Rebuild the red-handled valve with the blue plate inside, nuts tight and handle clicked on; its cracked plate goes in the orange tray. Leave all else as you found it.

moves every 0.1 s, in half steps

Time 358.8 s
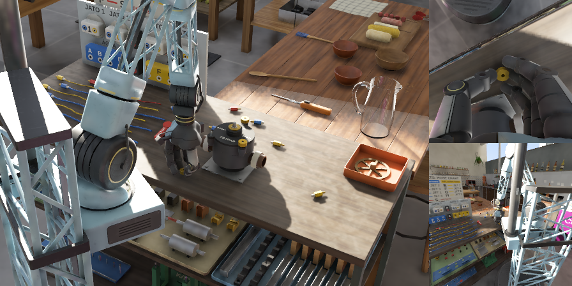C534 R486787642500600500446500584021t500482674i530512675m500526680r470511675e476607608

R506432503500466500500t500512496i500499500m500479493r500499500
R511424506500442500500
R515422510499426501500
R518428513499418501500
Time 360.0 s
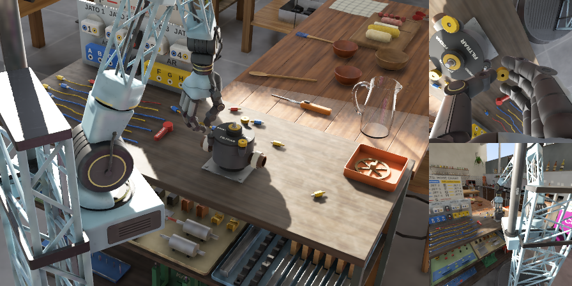C534 R500749652500600500413500451021t500482674i530510674m500526679r470510675e480596575

R532506524501462501500
R514522511500484500500
R503520500
R500510500
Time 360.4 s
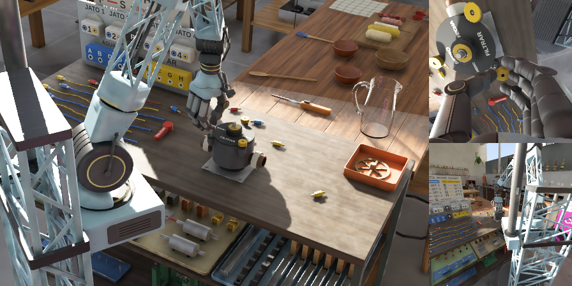C534 R504751655500600499423500437021t500482674i530510674m500526679r470510675e486599577

hold
hold
R506502503t500512496i500500501m500477492
R511504509
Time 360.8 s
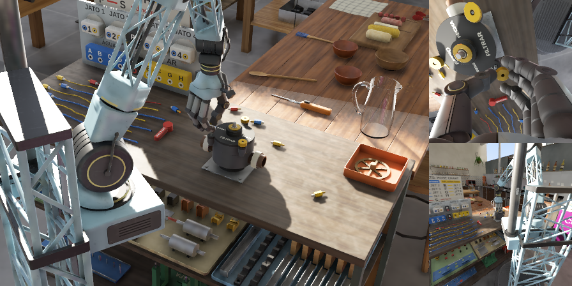C534 R505752655500600500422500437021t500481674i530510674m500526679r470510675e487599577

R515508510
R513510510
R508514506
R503516503
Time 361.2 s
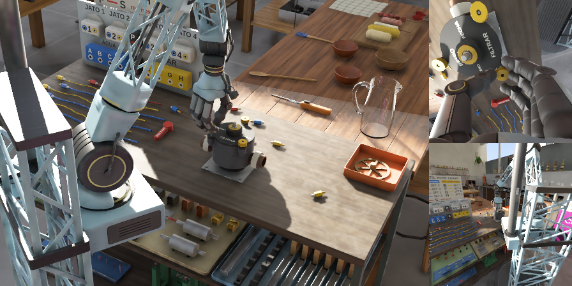C534 R507754657500600500422500437021t500481675i530510675m500525679r470510675e490601579

R501518501
R500518500
hold
hold
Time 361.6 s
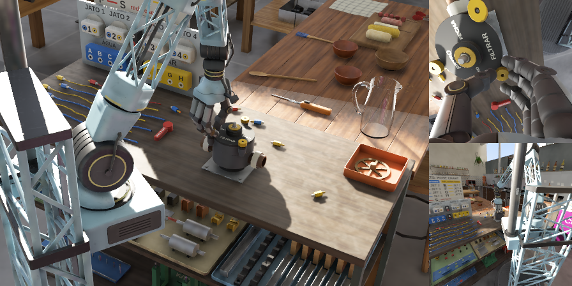C534 R507757658500600500422500437021t500481675i530510675m500525679r470510675e492603581

hold
hold
hold
R500504500i500499499m500476491r500499500
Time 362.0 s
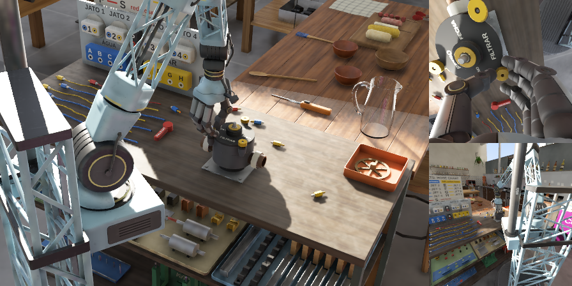C534 R507757657500600500422500437021t500481675i530510675m500525679r470510675e492603581

R500508500500506500500
R501508499500538500500
R500504497500574500500
R500500497500598500500
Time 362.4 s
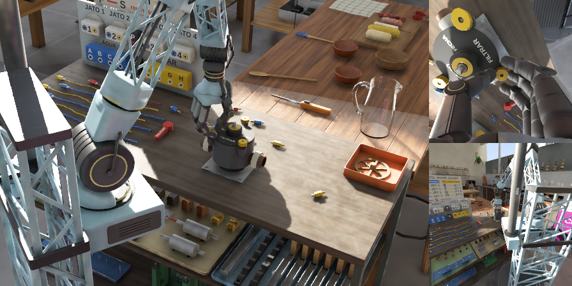C534 R507758657500600500406500466021t500480676i530509674m500524679r470510675e490602583

R500500497501604499500
R500500497501604499500
R500500497500602500500
R500502497500600500500
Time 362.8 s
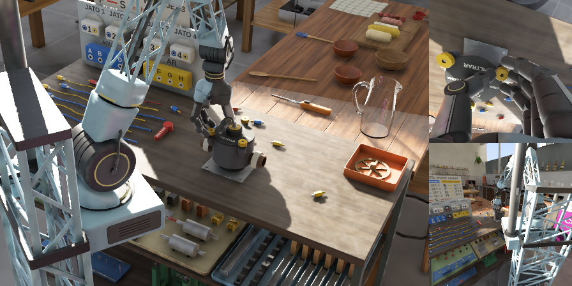C534 R507758657499600500407499538021t500480676i530509674m500524679r470509675e483601586

R499502499499600499500
R497500497499600499500
R499502499499600499500
R497502500500600497500
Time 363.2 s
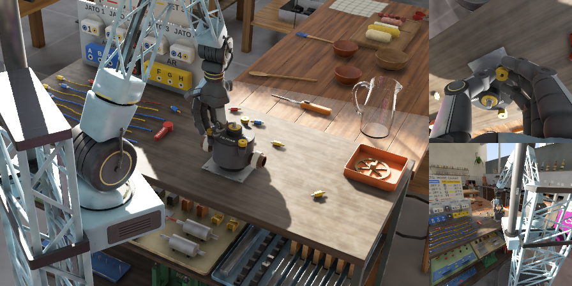C534 R507758657500600500454500589021t500480676i530509674m500524679r470509675e477600590

R497502500499600499500
R497502500500602500500
R497502500500602500500
R496502501500600500500
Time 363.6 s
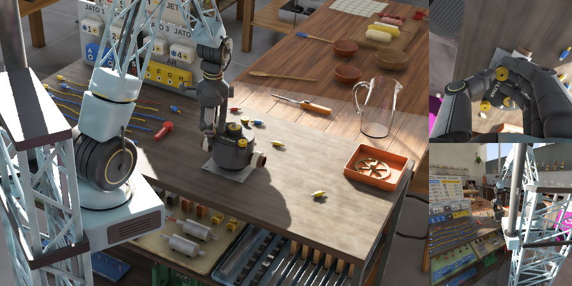C534 R506758657500600500524500597021t500479676i530509674m500524678r470509675e472599593

R496502501500600500500e467500524
R496502501500600500500
R497502503499600499500
R497502503499600499500
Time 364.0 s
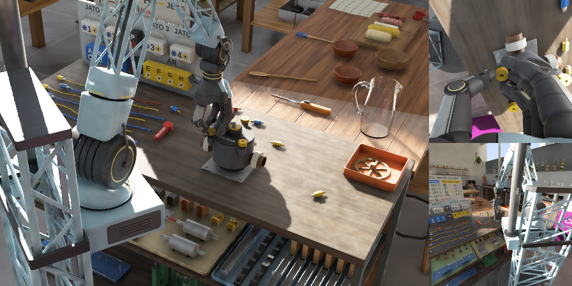C534 R506758657500600500581500559021t500479676i530509674m500524678r470509675e466599597

R497502503500600500500
R497502503500600500500
R499502504500602500500
R499502504500602500500
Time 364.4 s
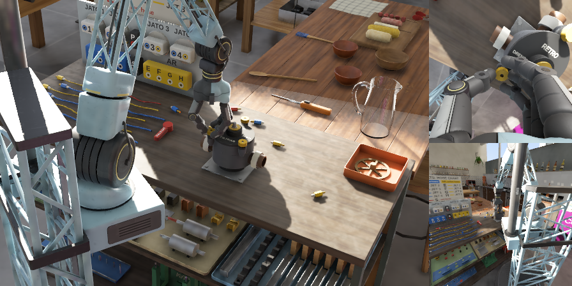C534 R506758658500600500600500491021t500480676i530509674m500524678r470509675e460599600

R500502503500600500500
R500502503500600500500
R500502503500600500500
R500502503500602500500
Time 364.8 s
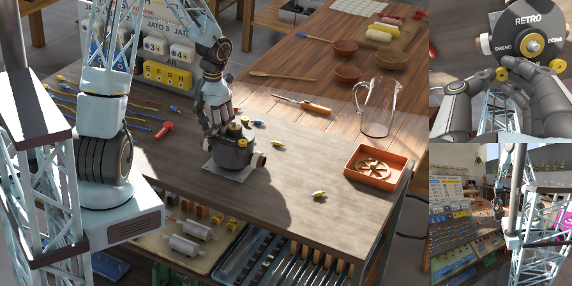C534 R506758658500600500570500428021t500480676i530509674m500524678r470509675e455600604

R500502503500602500500
R500500503500596500500
R500500503500586500500t500513496m500481494
R500502503500558500500t500505498m500492498
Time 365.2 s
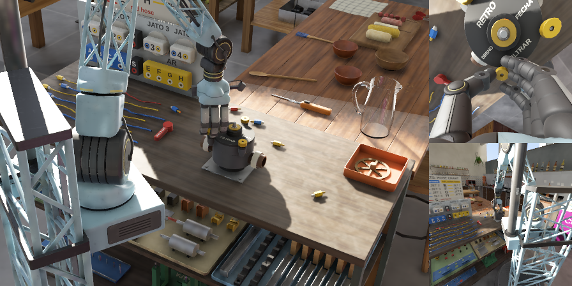C534 R507758658500600500512500401021t500480676i530509674m500524679r470509675e449602609

R500502503500528500500t500499500m500499500
R499502501500508500500i500501500m500500499r500501500
Rt500499500i500502500r500502500
Rt500499500m500500499
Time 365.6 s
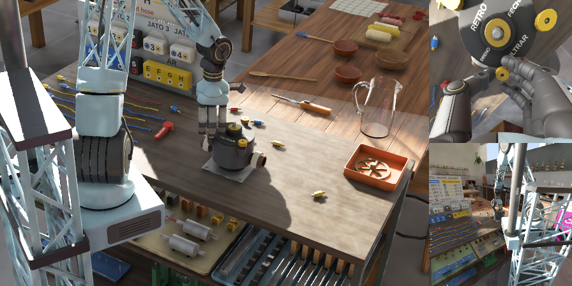C534 R507759658500600500505500400025t500478676i530510674m500527678r470511675e448602610

R500500500t500497500i500503500m500501500r500503500
Rt500494500i500509501m500504500r500509501
Rt500491500i500515503m500508500r500515503
Rt500492500i500515503r500515503
R501494499501488501500t500494500i500511503m500503500r500511502
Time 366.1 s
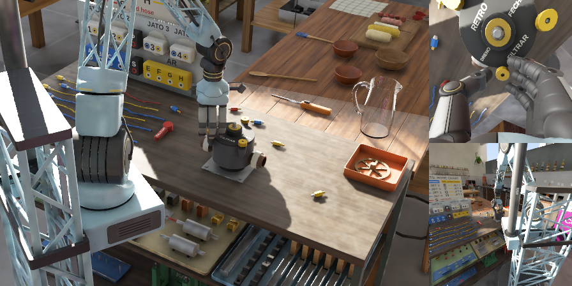C534 R506759658500600500506500400039t500471676i530523677m500533679r470524677e448602610

R500484500501460501500i500507502m500499500r500506501
R499476499500430500500m500497500
R496478499500410500500i500502500m500496500
R496484499500402500500
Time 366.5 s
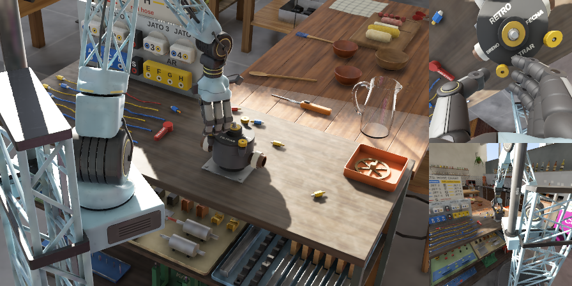C534 R506755658500600500546500411041t500468676i530530678m500532679r470529678e451600604

R499492499500400500500
R499496499500400500500r500501500
R500500497500402500500
R500500497500402500500
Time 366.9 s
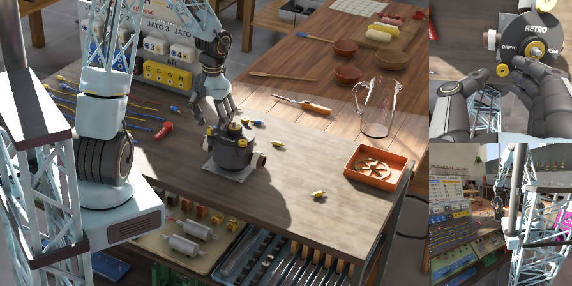C534 R506754658500600500593500462039t500468676i530530678m500530678r470530678e456598599

R500500497499402501500
R500500497499402501500
R500500497501402501500
R500500497501402501500
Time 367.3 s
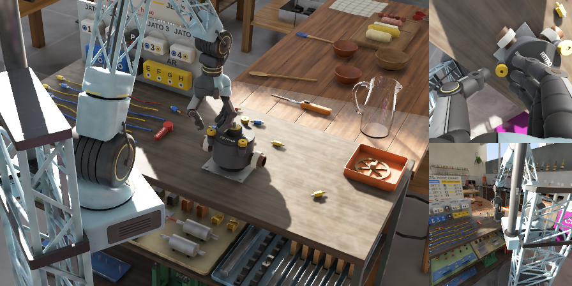C534 R506754658500600500595500530039t500468676i530530678m500530678r470530678e461598596

R501498496500402500500e516498487
R501500499500402500500
R500500497499404501500
R501500496499404501500
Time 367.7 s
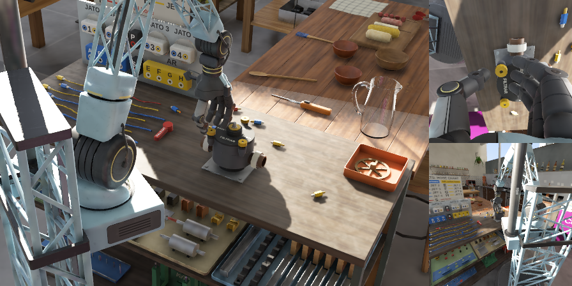C534 R506754657500600500554500584039t500468676i530530678m500530678r470530678e465597593

R503500497500402500500
R503500500500402500500
R503498500500402500500
R503500500500402500500
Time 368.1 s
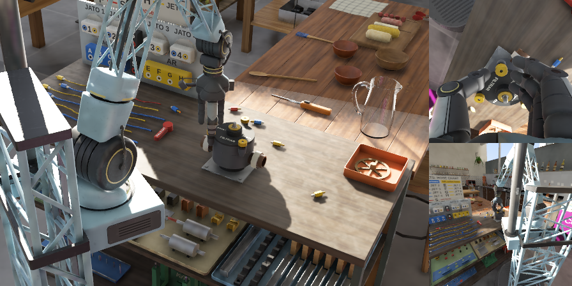C534 R506754657500600500488500599039t500468676i530530678m500530678r470530678e469597590

R503500500501402501500
R501500499499402501500
R503498500499402501500
R501500501500402500500
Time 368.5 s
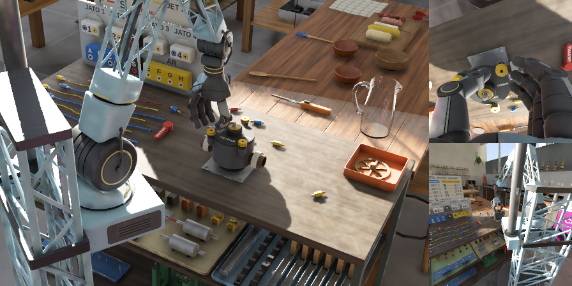C534 R507754657500600500427500569039t500468676i530530678m500530678r470530678e474598588

R501500501501404501500
R501500501500402500500
R501498501500402500500e519504487
R500500500500400500500
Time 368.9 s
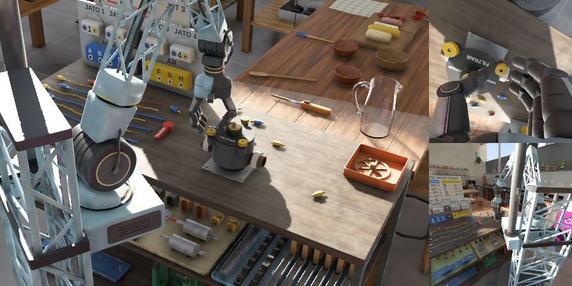C534 R507754657500600500400500506039t500468676i530530678m500530678r470530678e479599585

R500500500500400500500
R501500501500408500500
R500502503501420501500
R499510501501450501500
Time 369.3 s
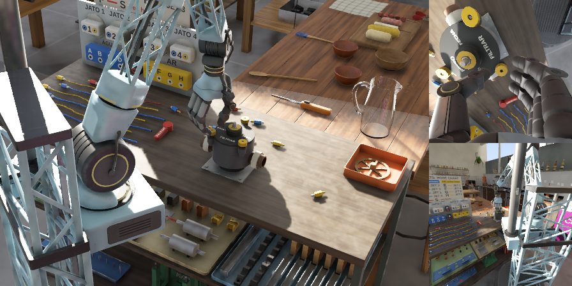C534 R507754658500600500417500445039t500468676i530530678m500530678r470530678e484600582

R499522499500480500500t500502500i500499500m500498500r500499500
R499526499t500505500i500495500m500494500r500496500
R500520500t500509500i500492500m500491500r500492500
Rt500505500i500490500m500494500r500490500
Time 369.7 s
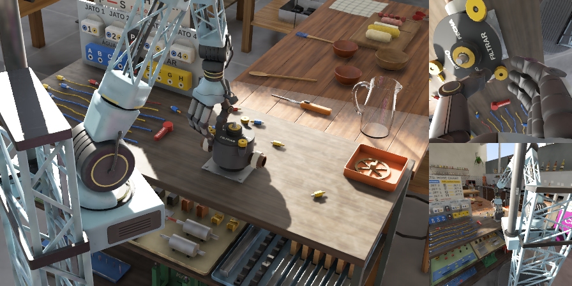C534 R507758657500600500422500437030t500472676i530526678m500525679r470527678e487602584

R500502500t500506500i500495500m500494500r500495500
Rt500505500i500495500m500500499r500495500
Rt500504499i500499500m500496499r500500499
Rt500509496i500496498m500492497r500496498
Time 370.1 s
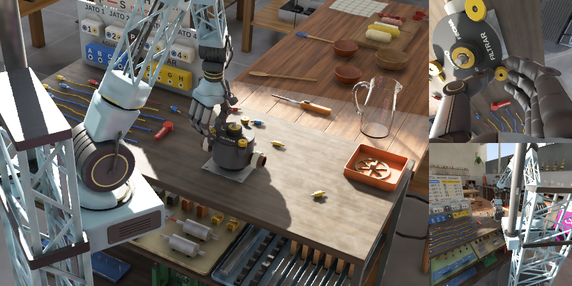C534 R507758658500600500422500438024t500477676i530519678m500524679r470520678e488602584

R500500500500516500500t500515493i500494497m500488496r500494497
R501500499500552500500t500517493i500493497m500487496r500493498
R500500497500586500500i500494499m500486496r500494499
R499500496500602500500i500496499
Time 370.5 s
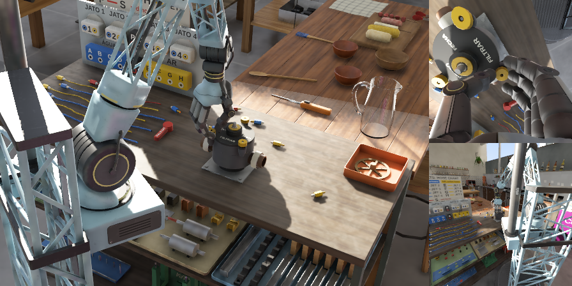C534 R507758658500600500406500465021t500479675i530513675m500524678r470514675e485601586

R499500496500604500500m500484495
R499500496500604500500t500516494r500498499
R497500497499602499500i500499500r500499500
R497500497499602499500
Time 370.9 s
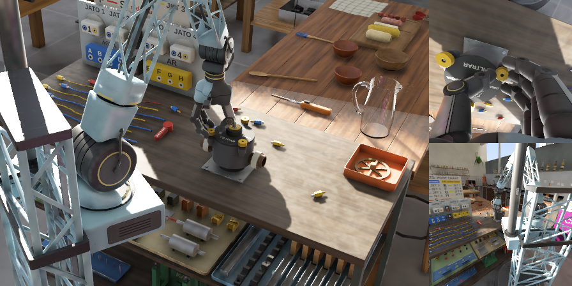C534 R507759657500600500407500536021t500480675i530511675m500524679r470511675e479600589

R496500499500600500500e464494521
R496500499500600500500t500514495
R496500499499600499500t500512496i500501501m500484496r500501501
R494500500499602499500m500485496
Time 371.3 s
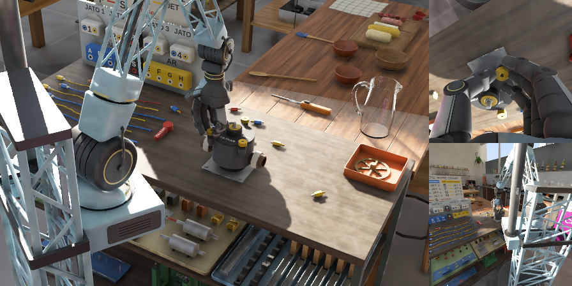C534 R507759657500600500452500588021t500480675i530511675m500524679r470512675e473599593

R494500500500602500500t500511496i500502500m500486496r500502500
R494502500500602500500t500509496i500502500m500488496r500502500
R496502501500600500500t500508497i500503500m500489497r500503500
R496502501499600499500i500502501m500488497r500502501
